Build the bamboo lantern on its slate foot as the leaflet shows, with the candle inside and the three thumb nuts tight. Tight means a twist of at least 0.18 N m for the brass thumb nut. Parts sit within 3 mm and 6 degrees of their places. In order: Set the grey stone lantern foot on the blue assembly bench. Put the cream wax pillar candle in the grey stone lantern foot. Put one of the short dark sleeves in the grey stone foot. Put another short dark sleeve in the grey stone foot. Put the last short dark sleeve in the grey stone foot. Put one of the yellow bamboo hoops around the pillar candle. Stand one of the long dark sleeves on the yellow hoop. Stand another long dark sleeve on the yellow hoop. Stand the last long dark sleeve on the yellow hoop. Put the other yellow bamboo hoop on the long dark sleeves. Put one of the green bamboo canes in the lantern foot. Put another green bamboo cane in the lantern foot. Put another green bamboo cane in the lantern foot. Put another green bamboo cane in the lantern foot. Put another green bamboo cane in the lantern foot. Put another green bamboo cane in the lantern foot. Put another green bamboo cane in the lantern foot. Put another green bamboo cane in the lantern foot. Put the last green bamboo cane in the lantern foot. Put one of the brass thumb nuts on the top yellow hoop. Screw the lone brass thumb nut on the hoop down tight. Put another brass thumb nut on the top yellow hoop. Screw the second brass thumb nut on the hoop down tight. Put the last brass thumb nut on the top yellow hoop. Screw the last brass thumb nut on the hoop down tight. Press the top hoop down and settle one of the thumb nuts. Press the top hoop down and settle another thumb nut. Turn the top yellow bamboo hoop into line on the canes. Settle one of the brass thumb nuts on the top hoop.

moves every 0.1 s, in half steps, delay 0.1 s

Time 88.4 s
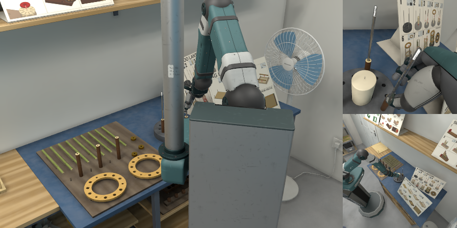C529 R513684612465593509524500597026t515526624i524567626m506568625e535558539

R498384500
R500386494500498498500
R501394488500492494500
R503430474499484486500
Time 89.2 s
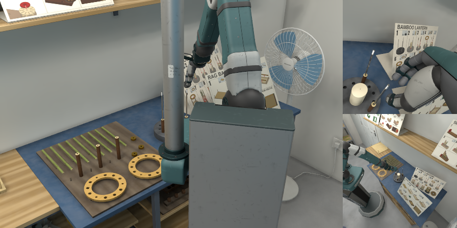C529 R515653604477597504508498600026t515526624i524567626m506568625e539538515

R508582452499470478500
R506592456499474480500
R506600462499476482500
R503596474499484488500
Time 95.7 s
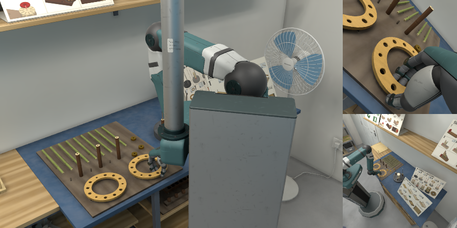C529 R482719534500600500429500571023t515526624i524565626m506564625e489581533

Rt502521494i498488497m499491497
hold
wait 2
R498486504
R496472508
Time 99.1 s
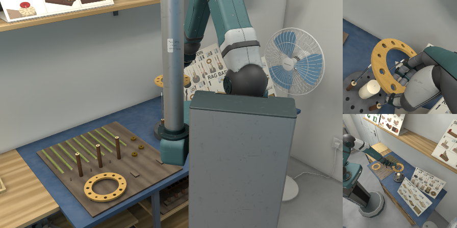C529 R502653601499600500469500595023t515526624i525564626m506564625e531530525

R500502500
R500510502500502502500
R500520502500504502500
R502522502
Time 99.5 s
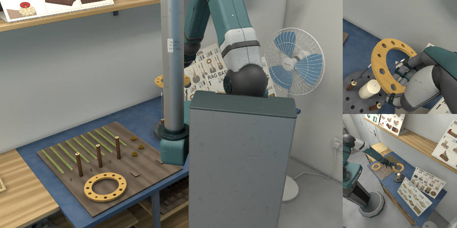C529 R502654602499600500470500595023t515526624i525564626m506564625e531530526

R500518502
R500510500
hold
hold
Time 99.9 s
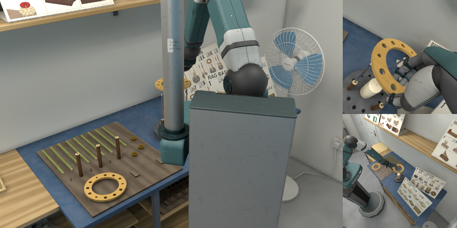C529 R502658602498600500471500596023t515526624i525564626m506564625e530533528

hold
R500500500
R500506500
R500510500
R500510500
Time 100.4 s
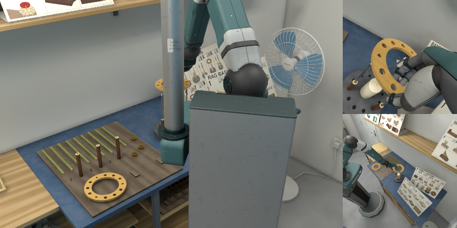C529 R502658602498600500471500596023t515526624i525564626m506564625e530533528

R500510500
R500510498
R500510500
R500510500
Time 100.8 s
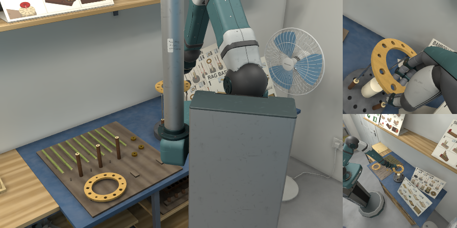C529 R502661602498600500471500596023t515526624i525564626m506564625e529534530

R500510500
R500510500
R500510500
R500510500
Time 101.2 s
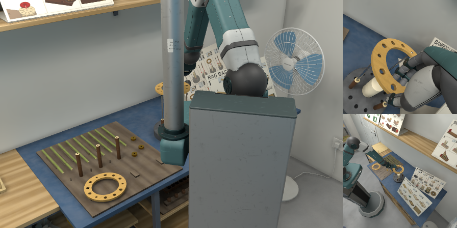C529 R502663602498600500471500596023t515526624i525564626m506564625e529536531

R500506500
hold
hold
R500516498
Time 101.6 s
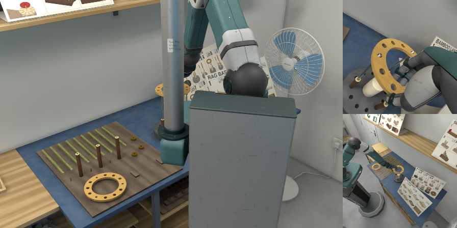C529 R502665602498600500471500596023t515526624i525564626m506564625e529537532

R500532500
R500540500
R500542500
R500540500
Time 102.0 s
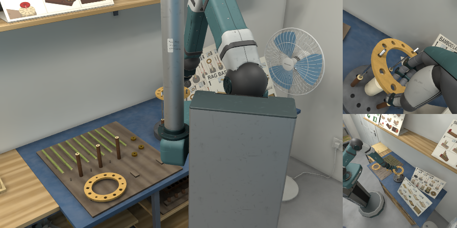C529 R501670602498600500471500596023t515526624i525564626m506564625e528540535

R502540498
R502542500
R500542500
R500542500
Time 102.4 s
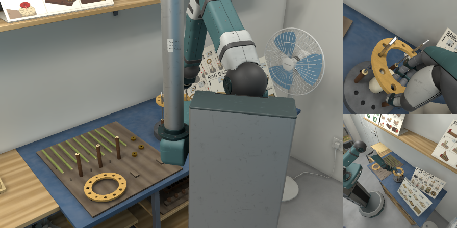C529 R502679602498600500471500596023t515526624i525564626m506564625e526547540

R500542500
R500542500
R500540498
R500534500
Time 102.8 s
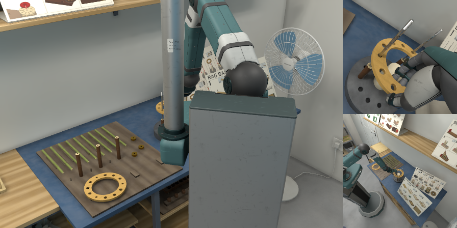C529 R502688602498600499471500596023t515526624i525564626m506564625e525554544

R500530500
R502524498
R500516500
Rt502521494
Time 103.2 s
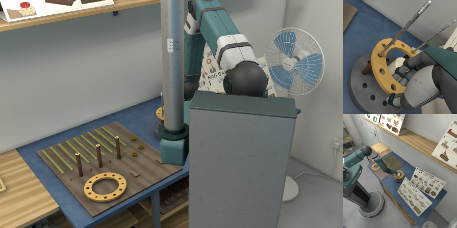C529 R502695602498600500471500596023t515526624i525564626m506564625e524560547

hold
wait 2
Rt501511497i499493498m500496498
Rt501500500i500499500m500499500
Rt500498500i500502500m500502500
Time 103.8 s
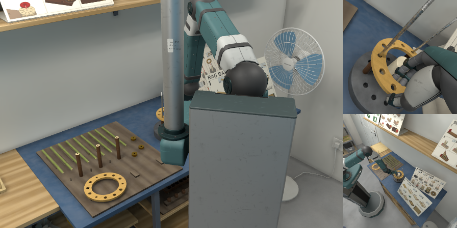C529 R501696602498600500471500596023t515526624i525564626m506564625e524560547

Rt500496500i500504500m500504500
Rt500496500i500508500m500507500
Ri499506499
Rt500501500i499503499m500503500
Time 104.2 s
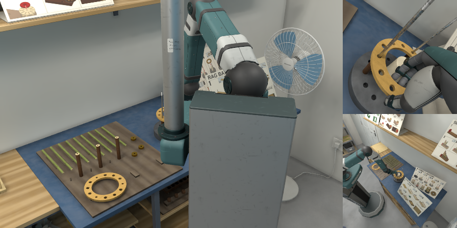C529 R501696602498600500471500596031t515522624i525569626m506568626e524560547

Ri499499499
hold
hold
R500480500
R500456500m501500500
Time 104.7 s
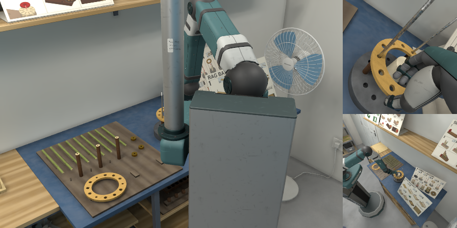C529 R501696602498600500471500596033t515523624i524571625m506571626e524560547

R500430500
R500410498
R500396500
R498388498498500500500
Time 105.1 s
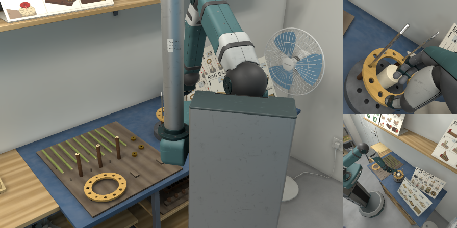C529 R501682602498600500471499596033t515523624i524571625m507571626e526549541

R485390489498496500500
R465400478500492500500i500499500
R438438463500484500500
R413480448498478498500t500501500i500501500m499499500
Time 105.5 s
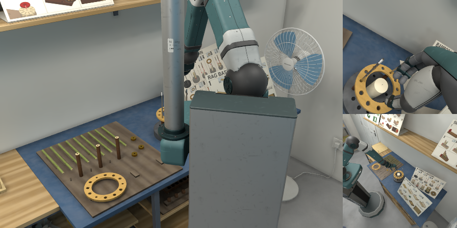C529 R498660600498600500468499595032t515523624i524571625m507571626e528533528

R403514443498476498500i500499500
R401532443500476500500t500502500i501500500
R401538441500476500500t500501500i500499500
R401538441500474500500m500499500
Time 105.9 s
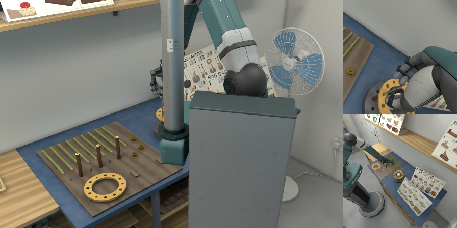C529 R480660588499600499453500588031t515524624i524570625m506570625e520533524

R403538439500476500500i500499500
R401538439500476500500t500501500i500501500
R401538439500476500500i500499500
R403538441502476500500i499500500
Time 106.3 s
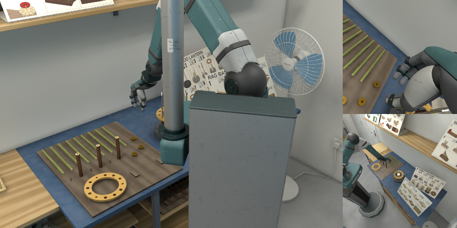C529 R460668576500600499438501578029t515525625i524569625m506569625e508538523

R409538444502478502500i500499500
R422538450500482502500i500499500
R448540466500488500500
R475540481
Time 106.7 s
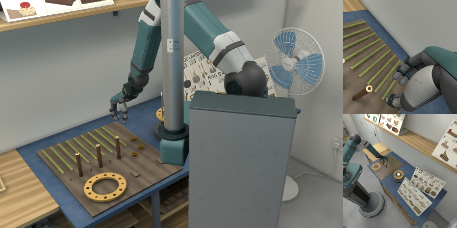C529 R442676565500600500426500567028t515525625i524569625m506569625e497546520

R492526492
R496508496500500502500
hold
hold
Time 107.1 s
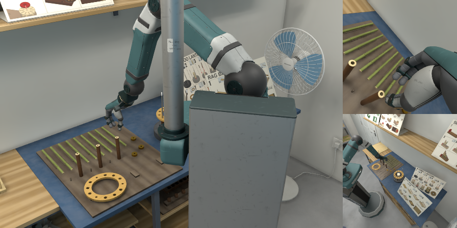C529 R438682563500600500424500565028t515525625i524568625m506569625e493551521

R502518502
R502540502
R502556500
R500558500
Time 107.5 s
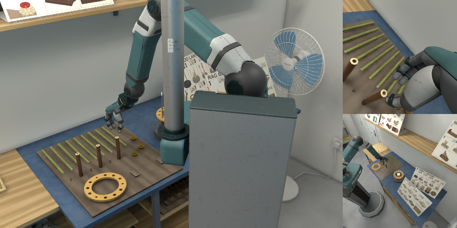C529 R439686563500600500424500565028t515525625i524568625m506569625e492554522

R500546500
R500532500
R502516500
hold
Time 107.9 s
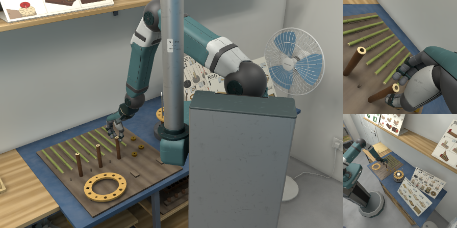C529 R438696563500600500424500565028t515525625i524568625m506569625e489562524

hold
Rt500505500i500496500m500495500
hold
Rt500505500i500496500m500495500
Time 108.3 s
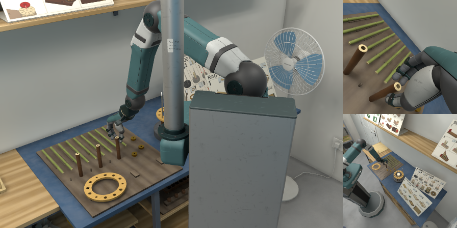C529 R439696563500600500424500565024t515527625i524566625m506567626e488562525

Rt500505500i500495500m500495500
Rt500504500m500495500
Rt500505500i500495500m500495500
R500500500t500505500i500495500m500494500
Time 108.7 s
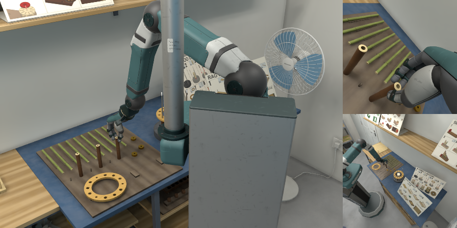C529 R439696563500600500424500565013t515533625i524561625m506560626e488562525

Rt500505500i500495500m500495500
Rt500501500i500499500m500499500
Rt500505498i499499499m500499498
Rt501510496i499497498m500497497
